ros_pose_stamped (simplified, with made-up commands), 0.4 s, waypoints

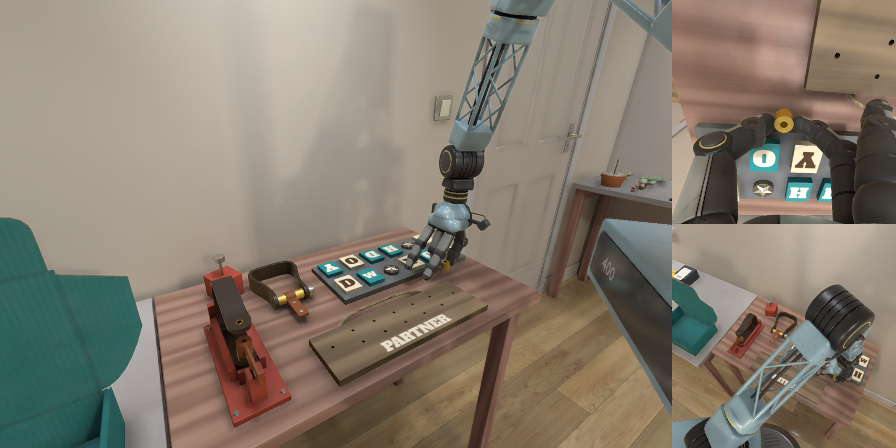R 365 -502 53, 3 3 -100, 56 82 4, 19, tips 0 -23 175, 30 107 171, 0 20 177, -30 111 168. Camera 335 353 497, 36 -85 -38, -92 -38 -2
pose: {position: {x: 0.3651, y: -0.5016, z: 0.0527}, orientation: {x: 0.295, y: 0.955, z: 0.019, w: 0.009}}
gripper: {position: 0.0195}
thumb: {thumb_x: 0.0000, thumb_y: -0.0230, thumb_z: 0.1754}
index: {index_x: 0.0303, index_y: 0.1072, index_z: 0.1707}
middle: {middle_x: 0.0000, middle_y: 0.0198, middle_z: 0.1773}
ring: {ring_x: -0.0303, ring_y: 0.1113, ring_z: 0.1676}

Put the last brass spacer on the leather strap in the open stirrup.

pose: {position: {x: 0.4048, y: -0.4145, z: 0.0812}, orientation: {x: 0.295, y: 0.955, z: 0.020, w: 0.008}}
gripper: {position: 0.0049}
thumb: {thumb_x: 0.0000, thumb_y: -0.0198, thumb_z: 0.1742}
index: {index_x: 0.0303, index_y: 0.1115, index_z: 0.1674}
middle: {middle_x: 0.0000, middle_y: 0.0139, middle_z: 0.1756}
ring: {ring_x: -0.0303, ring_y: 0.1011, ring_z: 0.1731}
